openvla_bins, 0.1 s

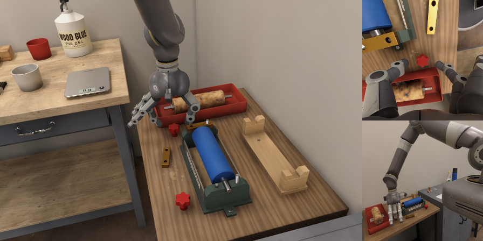R -25 1 870, 6 81 58, -100 3 7, 68, tips 0 -48 176, 30 125 157, 0 44 178, -30 124 157. Base. Camera 564, -7 -81 -58

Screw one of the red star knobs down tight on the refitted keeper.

128 130 129 128 128 128 78 128 131 128 128 128 128 128 126 128 128 128 128 128 128 128
